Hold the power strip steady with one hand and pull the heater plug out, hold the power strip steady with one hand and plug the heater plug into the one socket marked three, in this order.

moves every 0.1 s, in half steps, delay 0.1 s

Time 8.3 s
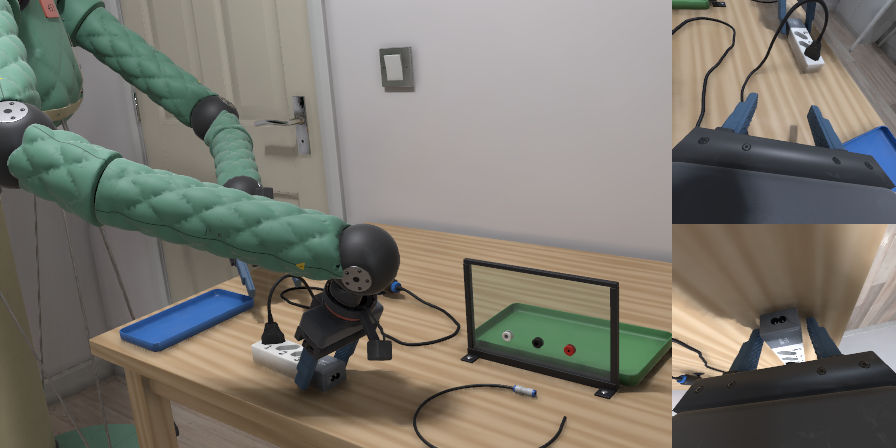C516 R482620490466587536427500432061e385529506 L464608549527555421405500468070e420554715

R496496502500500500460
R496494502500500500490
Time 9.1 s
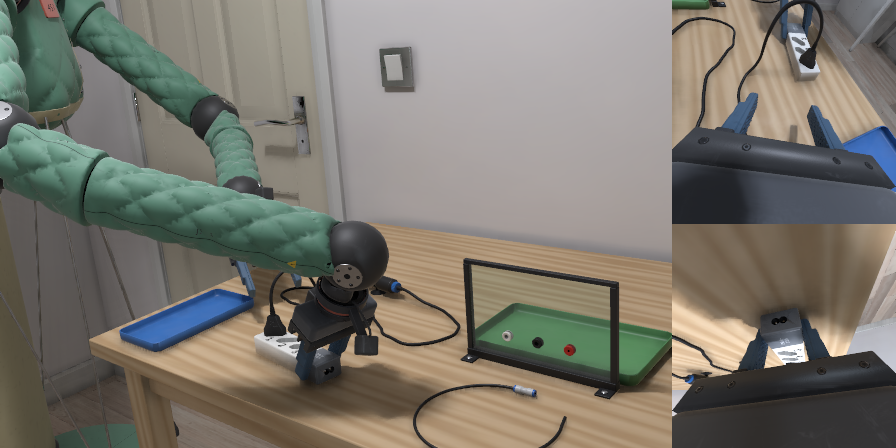C516 R480620498469587539420499440045e381528503 L464608549527555421405500468070e420554715

R481496559501524498500
R480494561500526500500
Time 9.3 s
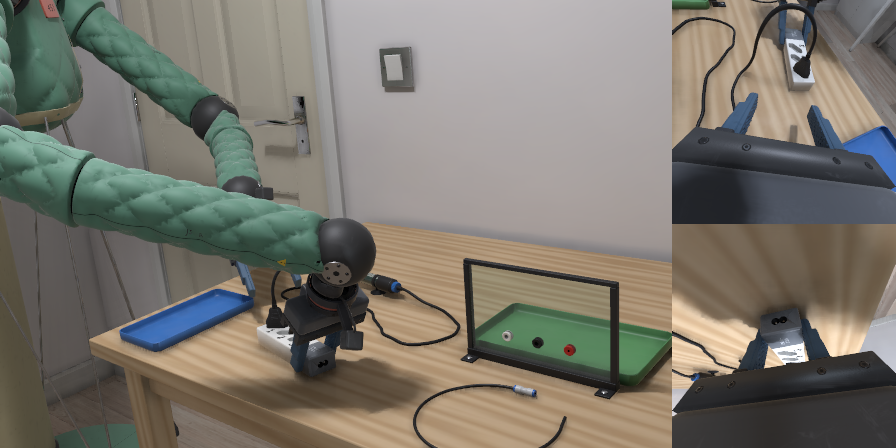C516 R478620504474587542415500447045e376528502 L464608549527555421405500468070e420554715

R481494559500524500500
R481496555500522500500
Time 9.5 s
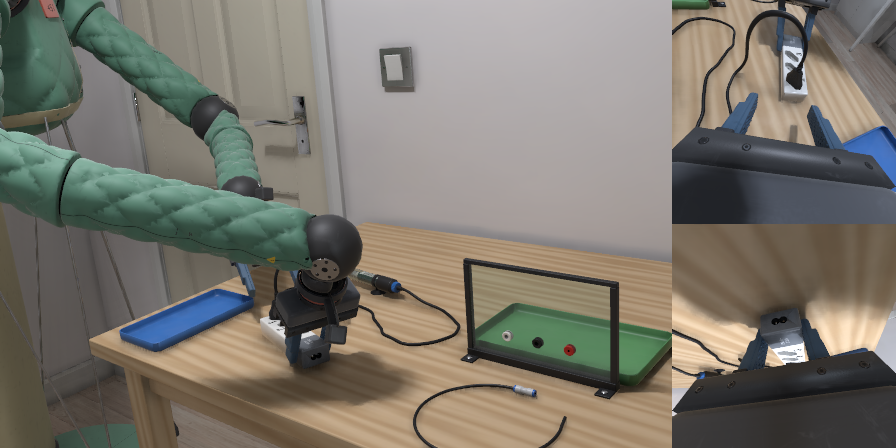C516 R477620510477587544411499455045e371528500 L464608549527555421405500468070e420554715

R484496550500520500500
R489496536501514498500
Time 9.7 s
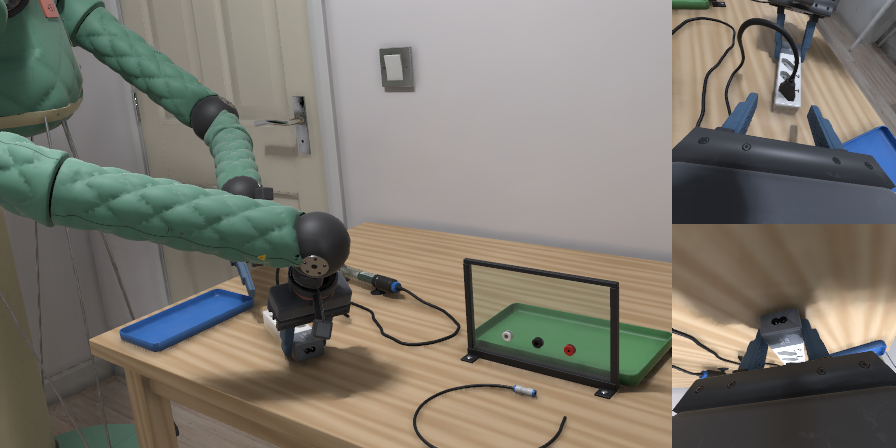C516 R475620516481587546407499463045e367527498 L464608549527555421405500468070e420554715

R492496523501510498500
hold
